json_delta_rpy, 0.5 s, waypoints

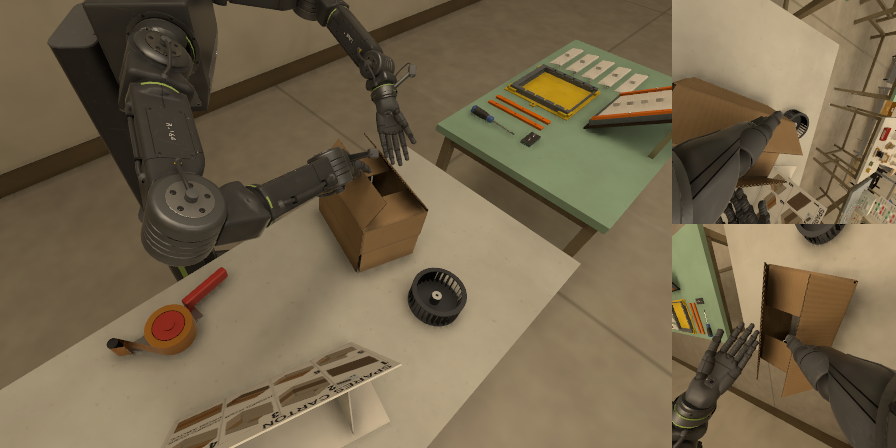R 429 -161 339, 23 97 4, 22 -1 -98, 24, tips 46 87 62, 18 119 83, 2 129 85, -15 122 82, -34 104 70. L 551 -146 339, 2 -100 4, -24 4 97, 25, tips 47 -87 63, 23 -121 81, 3 -129 85, -15 -121 82, -27 -103 72. Base. Camera 291 -827 893, 10 62 -78, 99 -12 4

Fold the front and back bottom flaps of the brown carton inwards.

{"right": {"position": {"x": 27.5, "y": 9.0, "z": -48.8}, "rotation": {"roll": 0.3, "pitch": -0.7, "yaw": -0.1}, "grip": 0.28, "thumb": {"thumb_x": -0.1, "thumb_y": 0.1, "thumb_z": -0.1}, "index": {"index_x": 4.4, "index_y": 0.0, "index_z": 0.2}, "middle": {"middle_x": 3.8, "middle_y": -3.7, "middle_z": 3.6}, "ring": {"ring_x": 0.0, "ring_y": 0.0, "ring_z": 0.6}, "little": {"little_x": -0.3, "little_y": -0.7, "little_z": 0.2}}, "left": {"position": {"x": -27.2, "y": -9.0, "z": -48.5}, "rotation": {"roll": -0.2, "pitch": 0.9, "yaw": -0.1}, "thumb": {"thumb_x": -0.1, "thumb_y": -0.2, "thumb_z": 0.0}, "ring": {"ring_x": 0.2, "ring_y": -0.8, "ring_z": -0.7}, "little": {"little_x": -7.7, "little_y": 1.3, "little_z": 0.1}}, "base": {"forward": 0.0, "left": -0.1, "turn_left": 0.0}}
